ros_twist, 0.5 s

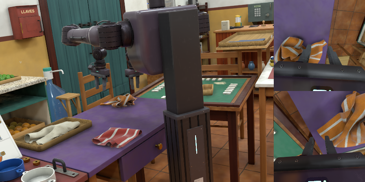R 608 -93 880, 10 1 -100, -20 98 -1, 30. L 592 136 922, 12 7 -99, 87 48 14, 45. Base. Camera -1212 701 1341, 89 -39 -24, -43 -90 -11

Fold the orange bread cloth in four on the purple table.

right_twist: {linear: {x: 0.006, y: 0.007, z: -0.071}, angular: {x: 0.02, y: -0.02, z: -0.46}}
right_gripper: {position: 0.030}
left_twist: {linear: {x: 0.000, y: 0.000, z: 0.000}, angular: {x: 0.00, y: 0.00, z: 0.00}}
left_gripper: {position: 0.045}
cmd_vel: {linear: {x: 0.000, y: 0.000}, angular: {z: 0.000}}
